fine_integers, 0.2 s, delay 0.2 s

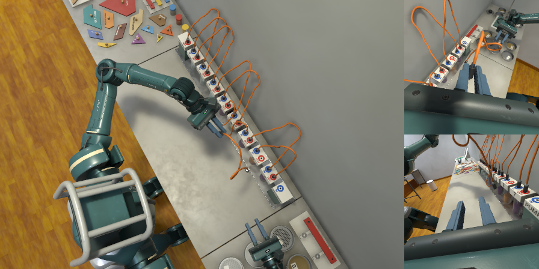R 448 -244 224, 7 99 -15, 100 -7 0, 30. L 480 90 396, 31 -75 -58, -93 -36 -4, 12. Base. Camera 235 -139 1429, 17 23 -96, 88 -48 4
44765,-24371,22357,-13802,-12813,-11795,2959,48026,9013,39634,19883,-13994,10523,1247,0,0,0

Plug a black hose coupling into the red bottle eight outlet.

44800,-24359,22353,-13804,-12811,-11797,2959,47147,7094,49739,19227,-12804,11383,37,3,5,0
